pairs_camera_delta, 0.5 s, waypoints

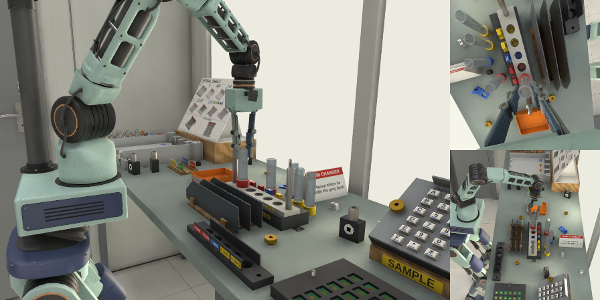R 54 2 1054, 0 98 21, -87 10 -49, 30. Base. Camera 383, 0 -98 -21

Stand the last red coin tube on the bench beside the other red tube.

position x=+5 y=-30 z=-1 rotation rx=+0.0 ry=-0.3 rz=-0.1 grip=-4 | base forward=-1 left=+0 turn_left=+0.0
